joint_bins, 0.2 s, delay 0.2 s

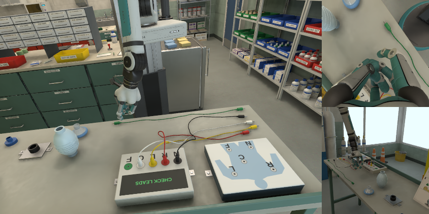R joints 24 47 115 -53 28 -42, 437 -265 949, -14 -34 -93, 36 86 -37, 22, tips 0 31 90, 19 -6 146, -3 -10 125, 8 -13 108, -20 -6 147. Torso joints 877. Base. Camera 1098 -315 1381, -79 27 -54, 38 92 -10

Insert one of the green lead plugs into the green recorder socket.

118 146 134 92 149 176 46 128 128 128 128 128 128 128 128 128 128 128 128 128 128 128 128 128 128 128
